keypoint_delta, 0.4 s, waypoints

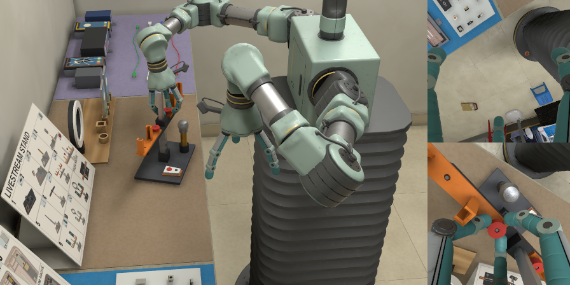R -154 981 1540, 15 99 -2, 5 -2 -100, 24, tips 0 -20 144, 18 7 144, -17 13 144. L 50 770 1002, 0 100 0, -8 0 100, 142, tips 0 82 147, 71 -41 147, -71 -41 147. Base. Camera 1959, -1 59 81, 100 1 0

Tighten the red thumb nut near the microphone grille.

R502502499501500526503500479t500483503i507506502m490501503 L500500501501500499501500499 B500500499
